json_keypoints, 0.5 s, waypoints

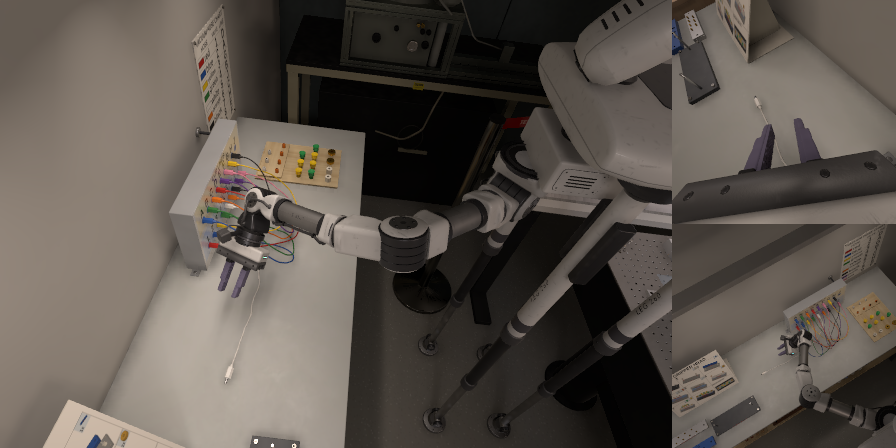R 877 219 937, 25 66 -71, 94 -35 -1, 29. Base. Camera 645 717 1760, 0 -67 -74, -99 -9 9
{"arm": {"points": [848.0, 139.7, 1022.4, 854.7, 227.6, 937.5, 900.1, 210.5, 937.2]}, "base": [0.0, 0.0, 0.000]}

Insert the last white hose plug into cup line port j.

{"arm": {"points": [846.1, 275.8, 936.0, 826.1, 362.1, 851.5, 874.5, 359.7, 851.5]}}
